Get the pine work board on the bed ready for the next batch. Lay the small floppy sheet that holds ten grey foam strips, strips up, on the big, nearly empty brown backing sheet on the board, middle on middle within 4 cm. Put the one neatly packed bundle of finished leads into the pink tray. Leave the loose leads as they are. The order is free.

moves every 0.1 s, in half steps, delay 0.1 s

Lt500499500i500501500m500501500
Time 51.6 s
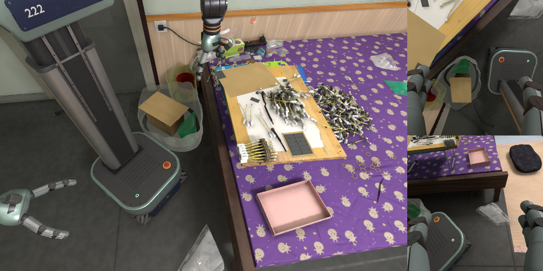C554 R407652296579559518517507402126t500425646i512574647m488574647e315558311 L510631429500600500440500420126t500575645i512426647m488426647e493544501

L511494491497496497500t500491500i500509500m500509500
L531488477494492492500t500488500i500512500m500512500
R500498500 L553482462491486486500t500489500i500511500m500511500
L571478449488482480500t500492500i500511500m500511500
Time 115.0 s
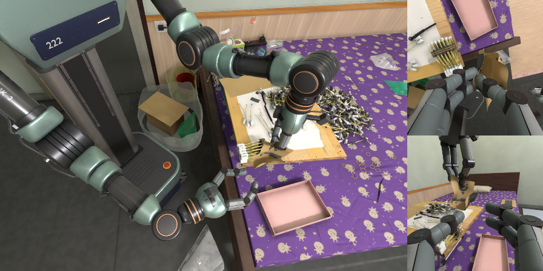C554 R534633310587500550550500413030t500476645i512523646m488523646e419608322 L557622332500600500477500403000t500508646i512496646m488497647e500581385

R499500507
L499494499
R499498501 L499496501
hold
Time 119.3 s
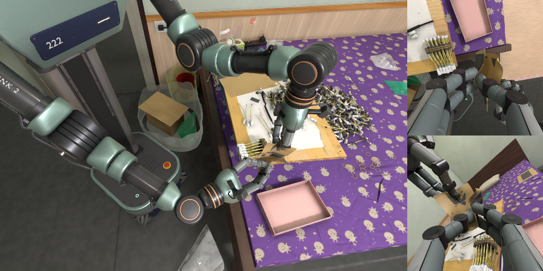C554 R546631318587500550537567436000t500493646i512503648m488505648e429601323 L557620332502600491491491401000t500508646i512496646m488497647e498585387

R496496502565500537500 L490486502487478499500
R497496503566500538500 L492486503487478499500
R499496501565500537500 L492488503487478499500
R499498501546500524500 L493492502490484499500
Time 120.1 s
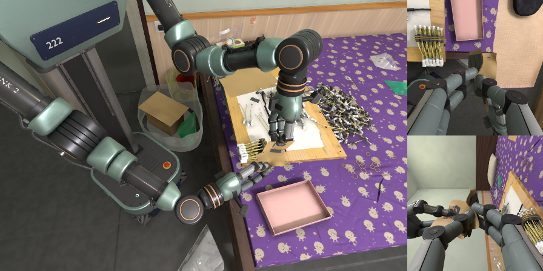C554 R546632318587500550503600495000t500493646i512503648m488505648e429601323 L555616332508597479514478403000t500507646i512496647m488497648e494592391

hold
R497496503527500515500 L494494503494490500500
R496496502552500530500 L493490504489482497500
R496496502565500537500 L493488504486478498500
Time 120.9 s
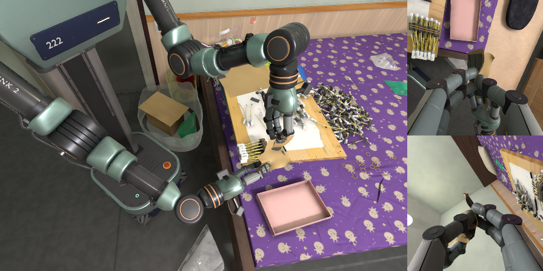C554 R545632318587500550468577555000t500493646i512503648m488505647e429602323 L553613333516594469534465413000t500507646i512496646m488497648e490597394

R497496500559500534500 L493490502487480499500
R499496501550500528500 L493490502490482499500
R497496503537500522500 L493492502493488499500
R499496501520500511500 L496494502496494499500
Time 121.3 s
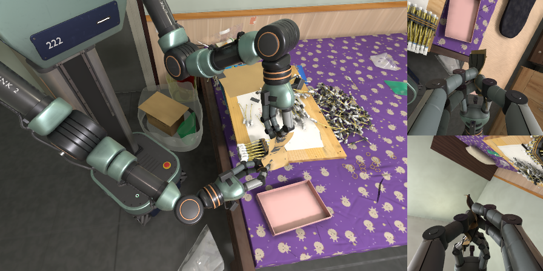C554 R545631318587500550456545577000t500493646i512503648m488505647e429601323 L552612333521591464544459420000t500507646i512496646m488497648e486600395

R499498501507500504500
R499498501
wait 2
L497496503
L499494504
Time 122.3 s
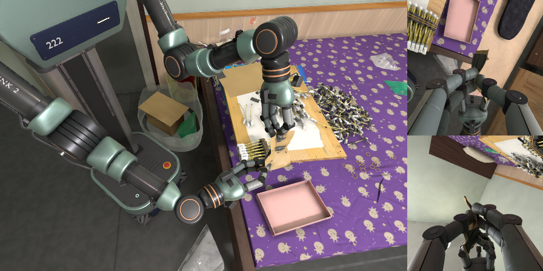C554 R546631318587500550455542579000t500493646i512503648m488505647e429601323 L553610334521591464545458421000t500507646i512496646m488497648e487600395

L500490506
L500490506
L500490506
L500488506
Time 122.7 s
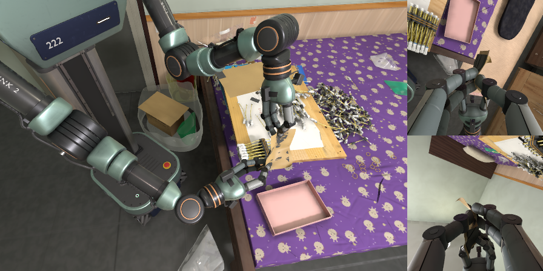C554 R546631318587500550455542579000t500493646i512503648m488505647e429601323 L553610334521591464545458421000t500507646i512496646m488497648e488600396

L502486507
R497498500500500500500 L499498499
hold
hold
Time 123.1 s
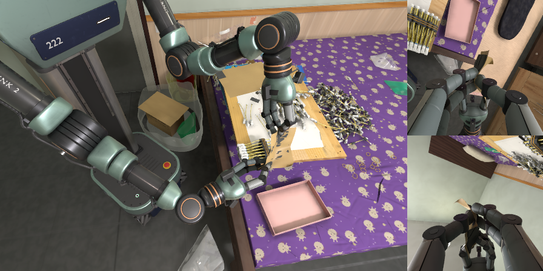C554 R546631319586499550455542578000t500493646i512503648m488505647e429601323 L553610334521591464545458421000t500507646i512496646m488497648e488600396

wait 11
Rt500516492
Rt500512494i500491495m500491495
Rt500498498i500504498m500504498
Rt500486499i500517499m500515499
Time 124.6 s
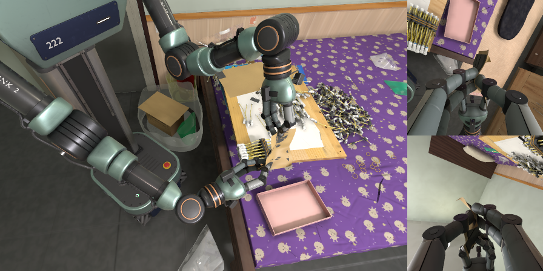C554 R546631318586499550455542578000t500493646i512504648m488506647e429601323 L553610334521591464545458421000t500507646i512496646m488497648e488600396

Rt500483500i500519499m500517499
Rt500484500i500517500m500515500
Rt500493500i500508500m500507500
Rt500498500
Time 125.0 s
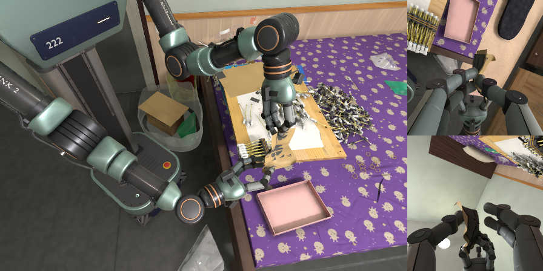C554 R546631318587500550455542579029t500476645i512522646m488522646e429601323 L553609334521591464545458421000t500507646i512496646m488497648e488600396

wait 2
R497496503494500497500 L490506507491498495500
R497496503487500493500 L483514512481498491500
R497496503480500489500 L475522518473500485500
R497496503477500486500 L474526519466500481500
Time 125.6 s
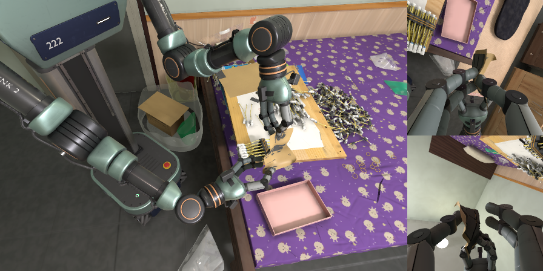C554 R546631318587500550456548576030t500475645i512523646m488523646e429601323 L551611335526586457543450425000t500507646i512496646m488497648e481607402

R497496500476502485500 L472532518464500480500
R497496500476502485500 L474534516463500478500
R497498500474500486500 L475534512463500478500
R499498501474500486500 L476534508464500480500
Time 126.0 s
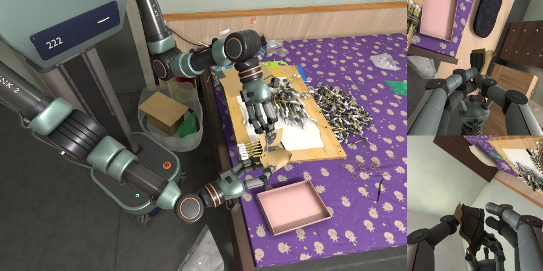C554 R546631318587500549462563568030t500475645i512523646m488523646e429602324 L547617338536571439535429439000t500507646i512496646m488497648e470615414

R499498501474500486500 L479536505464500480500
R499498501476500485500 L482536502463500478500
R497498500476500485500t500501500 L483532500466500481500
R497498500477500486500 L483528498468500481500
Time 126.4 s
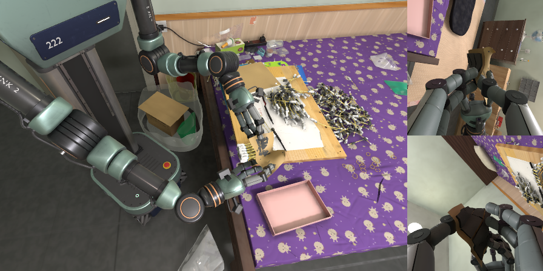C554 R546631319587500550470579553030t500475645i512523646m488523646e429601323 L542625339545544422522410462000t500507646i512496646m488497648e453620431

R497498500476500488500 L484522496471500484500
R499496501474500486500 L484522496473500485500
R497496503476500485500m500500501 L486520495476500485500
R499498504480500486500 L487518496478500488500
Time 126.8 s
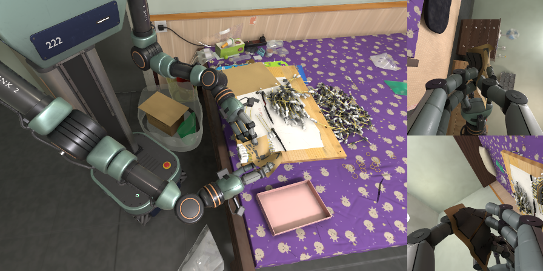C554 R546631318587500550478590538030t500476645i512523646m488523646e429602323 L540630338549523416511403480000t500507646i512496646m488497648e446620435

R497498503483500489500m500500501 L489514495481502491500
R499496501487500493500 L493510496486500492500
R499498501493500496500 L497502497491500495500
R499498501
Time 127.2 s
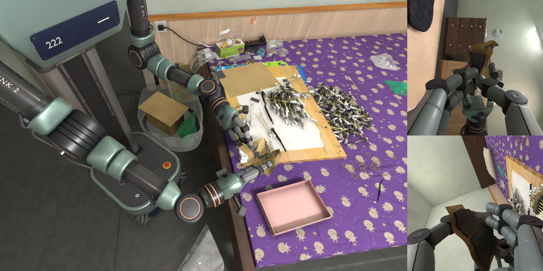C554 R546631318587500550484595527030t500476645i512523646m488523647e429601323 L538633337550510414505400492000t500506646i512496646m488497648e445620435

hold
L497496500
Rt500502500m500498500
R499498501509500505500t500503499i500498499m500497499 L497494500
R499498501523500514500t500508498i500494499m500493498 L499490499
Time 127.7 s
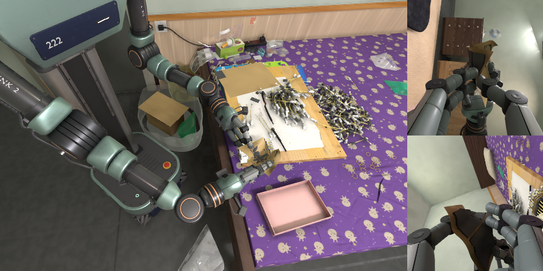C554 R546631318587500550485595527030t500476645i512523646m488523647e429601323 L538632337550509414504400492000t500506646i512496646m488497648e445620435

R499496501537500522500t500513496i500490498m500489497 L497486500499502499500
R497496503544500526500t500513496i500490498m500489497 L497484500
R497498503550500528500t500512496i500492498m500489497 L496484502
R497498503553500528500t500493503i500505502m500504502 L496486502
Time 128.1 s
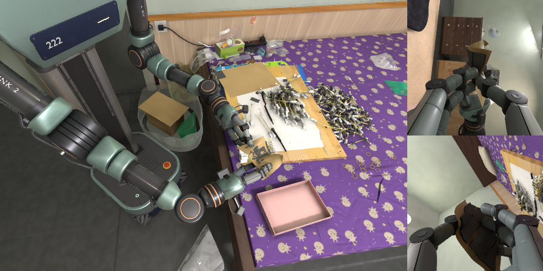C554 R546631318587500550470581551010t500487642i512513644m488515645e429602323 L538630337550508414504400493000t500506646i512496646m488497648e445620435

R497496500553500528500t500488505m500508503 L499486501
R497496500540500522500t500487504m500509502 L499488501
Rt500492502m500508502
R499498501504500504500
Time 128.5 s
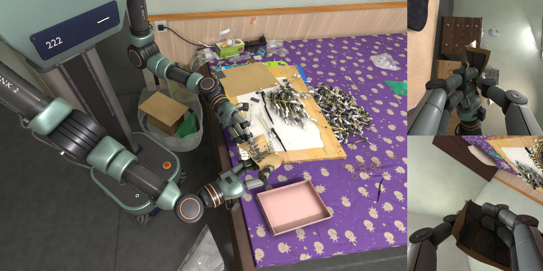C554 R546631318587500550458554573025t500476646i512519647m488518646e429601323 L538628337550508414504400493000t500506646i512496646m488497648e445620436

Rt500501500m500506501 L499498499
Rt500504499
Rt500505499 L499498501
Rt500504499m500502501
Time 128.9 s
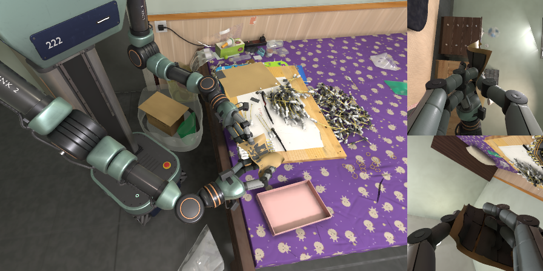C554 R546631318587500550458554573028t500476646i512519647m488523647e429601323 L538628337550508414504400493000t500506646i512496646m488497648e445620436

Rt500503499m500500501
Rm500499500
Rt500502499m500498499
Rm500498499
Rm500497499
R497496500497500497500t500505500i500495500m500494500
R497496500483500489500t500504501 L497500500
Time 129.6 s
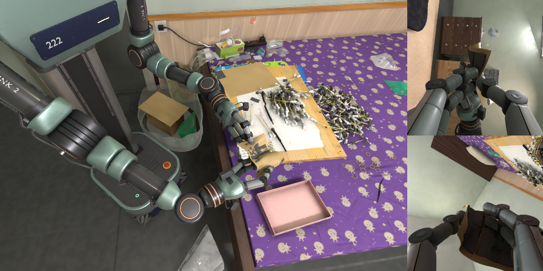C554 R546631318587500550458554573023t500480645i512519647m488522647e429601323 L538628338550508414504400493000t500506646i512496646m488497648e445620436

R497498500466500481500i500495500m500494500 L497504500
R499498501454500476500t500505500i500495500m500494500 L497506500
R499498501448500470500t500506500i500495500m500494500 L499506501
R499498501448500470500t500506500i500495500m500494500 L497506503
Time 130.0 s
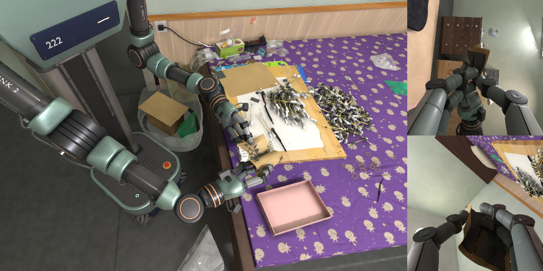C554 R546631318587501550467576556012t500485646i512513647m488515647e429601323 L537629337550508414504400493000t500506646i512496646m488497648e445620436

R497498500456500474500t500506500i500495500m500494500 L497506503
R497496500466500481500t500506500i500495500m500494500 L499504501
R496498502478500488500t500507499i500494499m500494499
R497498503490500493500t500507499i500494499m500493499 L499500499
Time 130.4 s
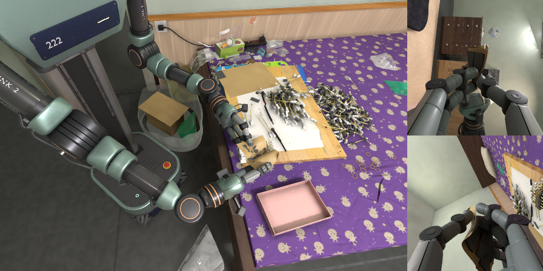C554 R546631318587501550481593532000t500491646i512508647m488508647e429602323 L537630338549508413504400493000t500506646i512496646m488497648e445620436

Rt500507499i500494499m500493499
R499496501t500502498m500493499
R497496500500500500500t500507497i500496498m500495498
Rt500513494i500492496m500491496
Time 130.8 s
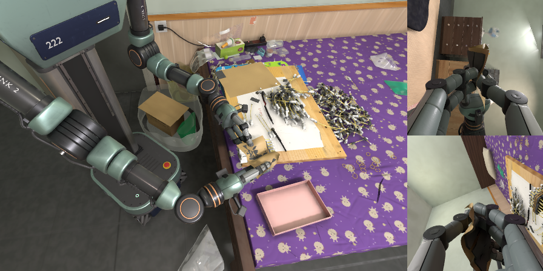C554 R546631318587500550483594529000t500490647i512505647m488506648e429602323 L537631338550508414504400493000t500506646i512496646m488497648e445620436

Rt500519492i500488495m500488494
R499498501t500519491i500487495m500487494
Rt500519491
hold
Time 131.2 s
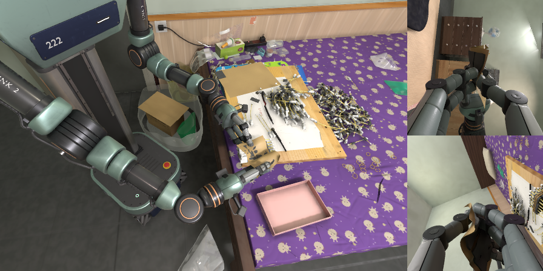C554 R546631318587500550483594529000t500492647i512505647m488505648e429602323 L537630338550508413504400493000t500506646i512496646m488497648e445620436

Ri500489494
hold
Lt500487493i500509496m500512494
L500498500t500495496i500501498m500503496
L501498496t500505499i500493500m500493499
L503498494t500509500i500489500m500489499
L507498493t500510501i500489501m500488500
L511500491t500509501m500492500
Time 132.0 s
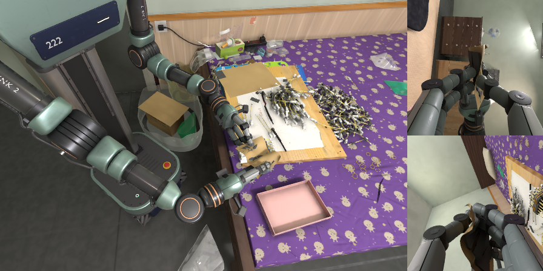C554 R546631318587500550483594529000t500493647i512505647m488505648e429601323 L538630337549508413504400493002t500510645i512491646m488492646e445620435

L512500490i500497500m500497500
L512500490t500503500
L511498491
L507498493t500499500
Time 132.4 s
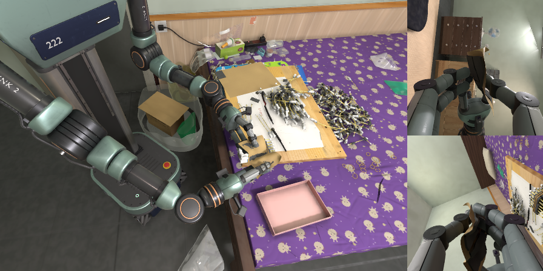C554 R546631318587500550483594529000t500493647i512505647m488505648e429602323 L541631335549508413504400493018t500519646i512485646m488484646e449620433

L504498496t500497500
hold
hold
hold
